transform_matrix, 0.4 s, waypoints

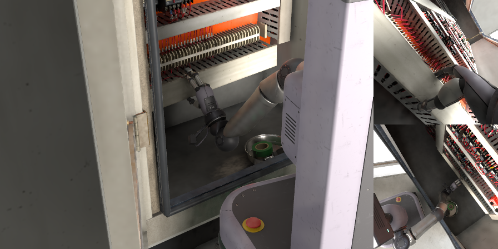R 624 100 316, 98 20 1, -1 3 100, 68, tips 13 -2 105, 20 79 105, 5 79 105, -9 37 47. Camera -789 563 1066, 82 -26 -51, -33 -94 -4
matrix: -0.203 -0.014 0.979 0.624 0.979 0.029 0.203 0.100 -0.031 0.999 0.008 0.316; gripper: 0.068; thumb: 0.013 -0.002 0.105; index: 0.020 0.079 0.105; middle: 0.005 0.079 0.105; ring: -0.009 0.037 0.047

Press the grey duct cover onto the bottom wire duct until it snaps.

matrix: -0.203 -0.014 0.979 0.622 0.979 0.027 0.204 0.109 -0.029 1.000 0.008 0.316; gripper: 0.054; thumb: 0.016 0.027 0.104; index: 0.019 0.065 0.106; middle: 0.005 0.066 0.104
